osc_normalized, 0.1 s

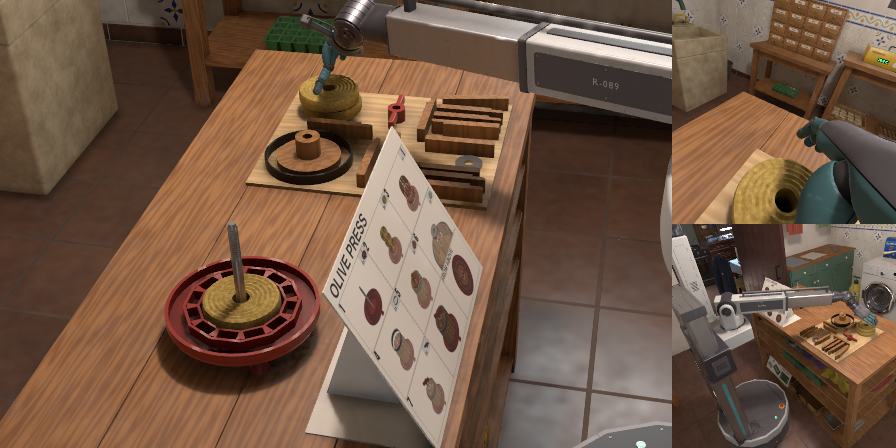R 800 -455 97, 40 3 -92, 7 -100 -1, 93, tips 15 -34 107, 21 126 103, 4 128 107, -12 128 103, -31 121 80. Base. Camera 291 1452 1137, 21 -79 -58, -97 -22 -5

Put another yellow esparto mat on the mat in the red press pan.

[-0.007, -0.011, -0.043, 0.000, 0.000, 0.000, -1.00, 0.000, 0.000, 0.000, 0.000, 0.000, 0.000, 0.000, 0.000, 0.000, 0.000, 0.000, 0.000, 0.000, 0.000, 0.000, 0.000, 0.000, 0.000]
